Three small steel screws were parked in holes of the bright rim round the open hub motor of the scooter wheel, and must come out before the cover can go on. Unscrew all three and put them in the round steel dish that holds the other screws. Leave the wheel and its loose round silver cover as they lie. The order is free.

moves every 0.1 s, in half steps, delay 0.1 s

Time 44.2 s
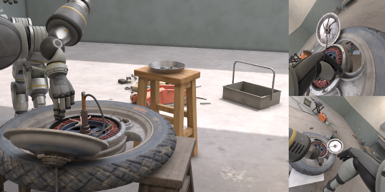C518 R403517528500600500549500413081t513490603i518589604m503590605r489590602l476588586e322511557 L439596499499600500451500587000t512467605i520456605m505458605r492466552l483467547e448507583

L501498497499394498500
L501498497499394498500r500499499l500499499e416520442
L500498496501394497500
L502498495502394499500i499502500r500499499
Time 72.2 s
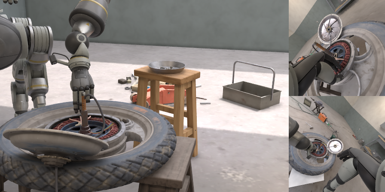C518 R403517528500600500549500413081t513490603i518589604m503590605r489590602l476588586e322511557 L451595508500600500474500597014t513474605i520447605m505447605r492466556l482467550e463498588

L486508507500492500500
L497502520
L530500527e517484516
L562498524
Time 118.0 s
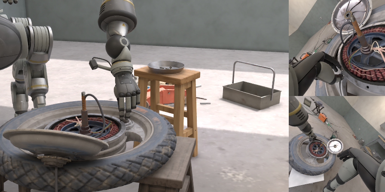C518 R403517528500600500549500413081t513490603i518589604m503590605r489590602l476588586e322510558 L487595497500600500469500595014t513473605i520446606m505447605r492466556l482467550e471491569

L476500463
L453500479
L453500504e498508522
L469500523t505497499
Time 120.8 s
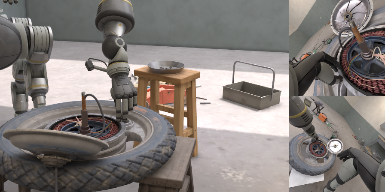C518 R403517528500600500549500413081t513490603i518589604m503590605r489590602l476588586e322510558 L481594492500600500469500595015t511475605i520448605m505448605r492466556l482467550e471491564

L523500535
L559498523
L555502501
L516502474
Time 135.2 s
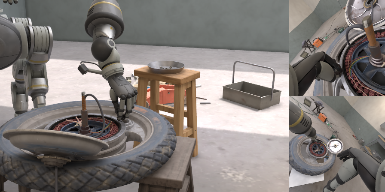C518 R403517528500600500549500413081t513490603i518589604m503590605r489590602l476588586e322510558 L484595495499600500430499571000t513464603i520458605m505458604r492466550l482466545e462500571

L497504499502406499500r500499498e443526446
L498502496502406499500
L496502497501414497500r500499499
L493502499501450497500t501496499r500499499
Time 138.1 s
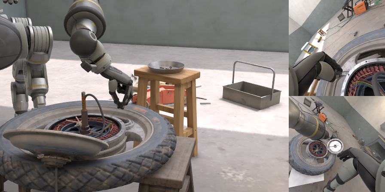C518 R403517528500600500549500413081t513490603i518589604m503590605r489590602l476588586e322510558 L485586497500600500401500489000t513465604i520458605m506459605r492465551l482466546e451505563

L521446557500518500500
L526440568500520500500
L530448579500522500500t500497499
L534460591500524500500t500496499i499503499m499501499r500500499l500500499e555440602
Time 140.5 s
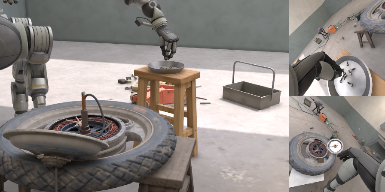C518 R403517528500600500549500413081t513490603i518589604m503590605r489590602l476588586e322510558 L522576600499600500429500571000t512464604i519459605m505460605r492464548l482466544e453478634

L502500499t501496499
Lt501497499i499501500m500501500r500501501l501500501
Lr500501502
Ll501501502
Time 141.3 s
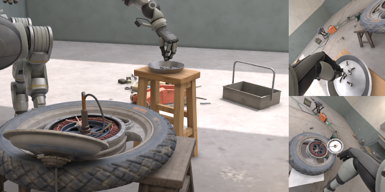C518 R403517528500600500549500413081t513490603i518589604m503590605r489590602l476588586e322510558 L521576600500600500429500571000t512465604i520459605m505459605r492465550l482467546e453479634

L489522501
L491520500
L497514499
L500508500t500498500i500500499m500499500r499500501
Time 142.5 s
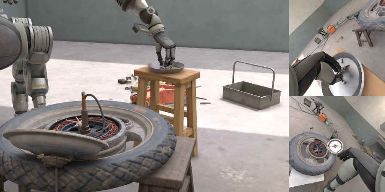C518 R403517528500600500549500413081t513490603i518589604m503590605r489590602l476588586e322510558 L520581600500600500429500571013t512473604i520448605m505448605r491465554l482467549e451484631

Lt500511502i499486502m500509492
Lt500524501i498474501m499517477r500501501
Lt501531499i496470498m500513467
Lt500527497i495477497m500505469
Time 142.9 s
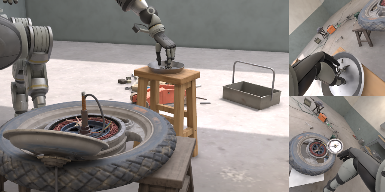C518 R403517528500600500549500413081t513490603i518589604m503590605r489590602l476588586e322510558 L520581600500600500429500571032t512489606i519428607m504462589r491466555l482467550e451484631

Li495488497
Lm501500492
Lt500502499
Lm500500498
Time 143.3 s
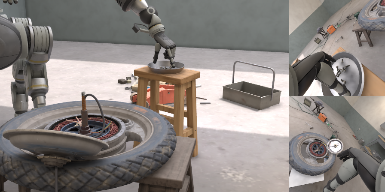C518 R403517528500600500549500413081t513490603i518589604m503590605r489590602l476588586e322510558 L520581600500600500429500571060t512510603i513411604m505463564r491466555l482467550e451484631

L500488500m500500499
L500472500
L500454500
L499440503
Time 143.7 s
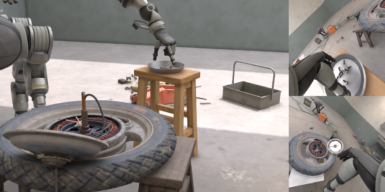C518 R403517528500600500549500413081t513490603i518589604m503590605r489590602l476588586e322510558 L520577600500600500429500570061t512510603i513411604m505463562r491466555l482467550e451481633

L498428505
L497420506
L496426505
L496440505
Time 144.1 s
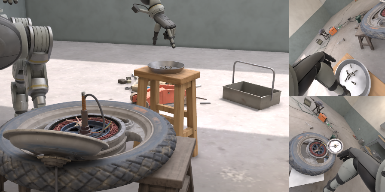C518 R403517528500600500549500413081t513490603i518589604m503590605r489590602l476588586e322510558 L519561601500600500429500571061t512510603i513411604m505463562r491466555l482467550e456463642

L497456506
L497470504
L499484503
hold
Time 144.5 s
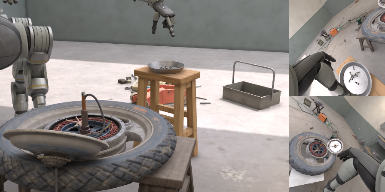C518 R403517528500600500549500413081t513490603i518589604m503590605r489590602l476588586e322510558 L518552602500600500429500571061t512510603i513411604m505463562r491466555l482467550e458451645

hold
hold
L500500500
hold
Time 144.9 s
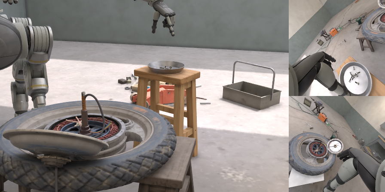C518 R403517528500600500549500413081t513490603i518589604m503590605r489590602l476588586e322510558 L518552602500600500429500571061t512510603i513411604m505463562r491466555l482467550e458450645

hold
hold
hold
hold
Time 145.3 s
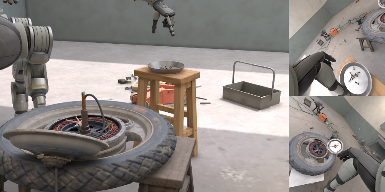C518 R403517528500600500549500413081t513490603i518589604m503590605r489590602l476588586e322510558 L518552602500600500429500571061t512510603i513411604m505463562r491466555l482467550e458450645

hold
hold
hold
hold
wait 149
done
